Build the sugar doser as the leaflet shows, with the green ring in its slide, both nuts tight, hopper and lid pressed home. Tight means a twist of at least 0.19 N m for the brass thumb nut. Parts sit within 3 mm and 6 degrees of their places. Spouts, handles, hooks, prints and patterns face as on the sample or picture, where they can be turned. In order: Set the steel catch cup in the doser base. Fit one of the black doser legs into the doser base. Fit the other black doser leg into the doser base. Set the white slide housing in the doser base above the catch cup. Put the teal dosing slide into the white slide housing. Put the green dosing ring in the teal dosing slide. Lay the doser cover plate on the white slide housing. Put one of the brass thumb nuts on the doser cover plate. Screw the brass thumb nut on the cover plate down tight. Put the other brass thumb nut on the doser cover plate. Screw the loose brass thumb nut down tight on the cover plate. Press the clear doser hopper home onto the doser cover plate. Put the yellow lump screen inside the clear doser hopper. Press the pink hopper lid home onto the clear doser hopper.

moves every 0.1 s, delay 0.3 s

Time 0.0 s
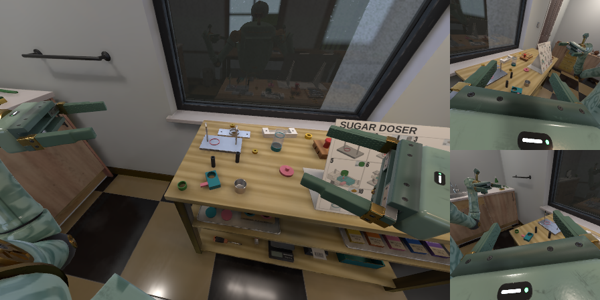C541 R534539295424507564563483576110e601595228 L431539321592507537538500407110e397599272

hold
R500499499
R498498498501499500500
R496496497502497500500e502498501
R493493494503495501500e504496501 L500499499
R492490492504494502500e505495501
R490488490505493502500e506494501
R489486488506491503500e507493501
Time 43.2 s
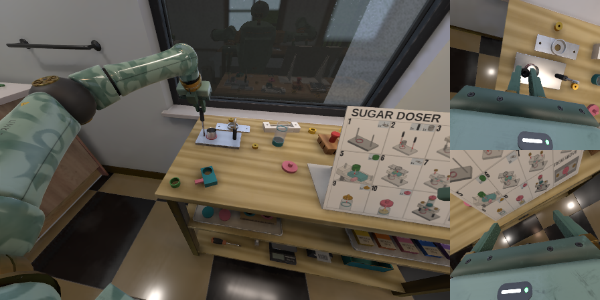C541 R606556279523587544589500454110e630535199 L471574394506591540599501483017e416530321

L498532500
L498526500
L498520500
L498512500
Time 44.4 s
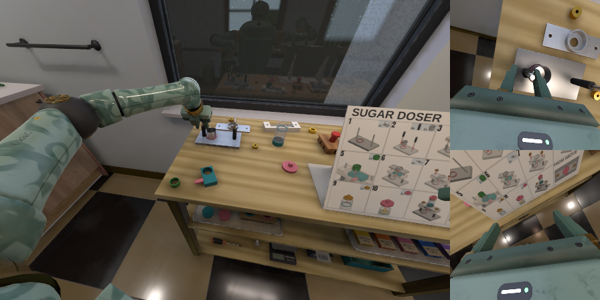C541 R606556279523587544589500454110e630535198 L471594394506590543599501483034e414539321

hold
L499490495
L498480490500499500500
L496474484500495499500
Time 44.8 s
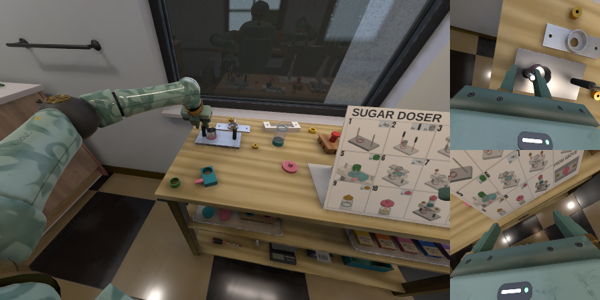C541 R606556279523587544589500454110e630535198 L471594394506590542599501483034e414539321

L494472480499490500500
L490472476499482500500
L487473472499475500500e492477494
L485473469499471500500e496475495
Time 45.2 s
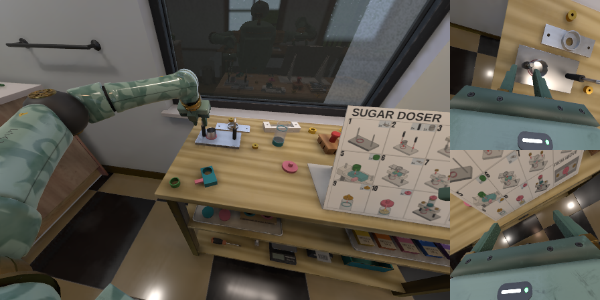C541 R606556279523587544589500454110e630535198 L469586389504590543599501489034e411535320

L485473468499470500500e499474495
L486474468498470500500e502472495
L486473468498470500500
L486473468498471501500
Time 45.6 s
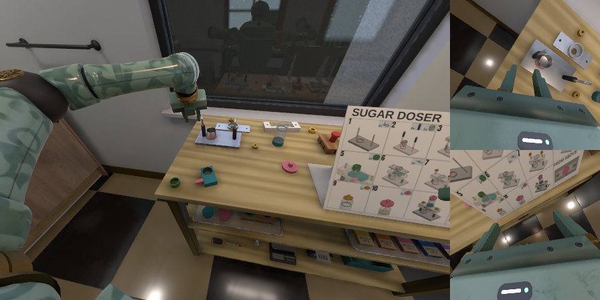C541 R606556279523587544589500454110e630535198 L464574377489590542597500526034e408526317

L487475470498473501500
L489479475499477500500
L492484481499483500500
L496491489499490500500
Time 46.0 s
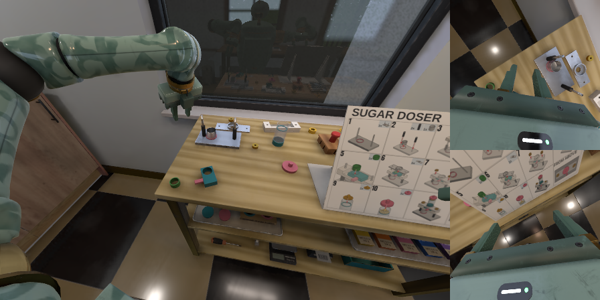C541 R606556279523587544589500454110e630535198 L458562363472590533577500564034e408514314

hold
hold
L499500499
hold
